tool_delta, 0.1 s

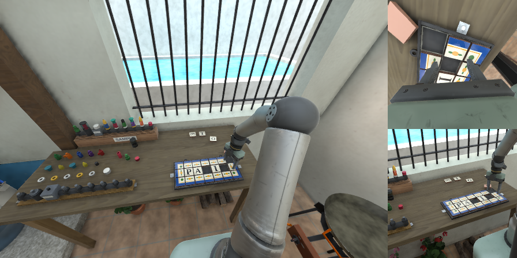R 217 650 483, -11 99 -11, 51 -4 -86, 66. Camera 703, 0 63 78, 100 0 0

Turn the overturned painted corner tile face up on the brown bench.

R524476496497528479500
